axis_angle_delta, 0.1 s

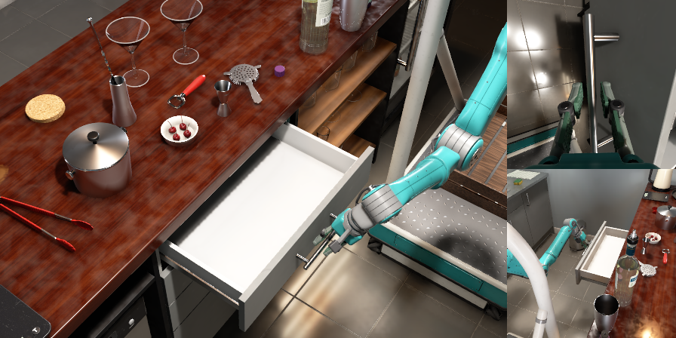R 978 -178 796, 19 -46 -87, 0 -88 47, 25. Camera 1880 252 2187, -54 -39 -75, -59 81 0

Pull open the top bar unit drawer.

position: 0.0 -0.1 0.0; rotation: 0.45 0.65 -0.61 0.1; gripper: 2.8
